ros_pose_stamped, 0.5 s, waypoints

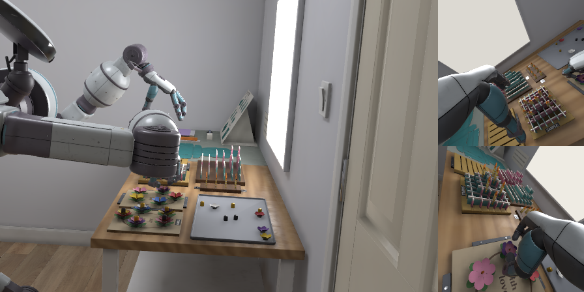R 552 339 34, 0 0 -100, 65 76 0, 21, tips 24 29 133, 25 87 136, 8 54 92. L 501 623 242, 0 0 -100, -100 0 0, 119, tips 21 14 152, 30 -130 154, 6 -130 154. Camera 742 -1548 538, -1 98 -18, 100 2 7
right_pose: {position: {x: 0.5515, y: 0.3390, z: 0.0344}, orientation: {x: 0.345, y: 0.939, z: -0.001, w: 0.000}}
right_gripper: {position: 0.0214}
right_thumb: {thumb_x: 0.0242, thumb_y: 0.0289, thumb_z: 0.1335}
right_index: {index_x: 0.0251, index_y: 0.0874, index_z: 0.1356}
right_middle: {middle_x: 0.0082, middle_y: 0.0541, middle_z: 0.0924}
left_pose: {position: {x: 0.5009, y: 0.6229, z: 0.2419}, orientation: {x: 0.707, y: -0.707, z: 0.000, w: 0.000}}
left_gripper: {position: 0.1190}
left_thumb: {thumb_x: 0.0214, thumb_y: 0.0135, thumb_z: 0.1519}
left_index: {index_x: 0.0299, index_y: -0.1296, index_z: 0.1536}
left_middle: {middle_x: 0.0058, middle_y: -0.1301, middle_z: 0.1545}

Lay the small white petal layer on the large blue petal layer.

right_pose: {position: {x: 0.7097, y: 0.2365, z: 0.0472}, orientation: {x: 0.513, y: 0.858, z: 0.001, w: -0.002}}
right_thumb: {thumb_x: 0.0243, thumb_y: 0.0286, thumb_z: 0.1338}
right_index: {index_x: 0.0251, index_y: 0.0875, index_z: 0.1356}
right_middle: {middle_x: 0.0082, middle_y: 0.0541, middle_z: 0.0919}
left_pose: {position: {x: 0.5010, y: 0.6227, z: 0.2420}, orientation: {x: 0.707, y: -0.707, z: 0.000, w: 0.000}}
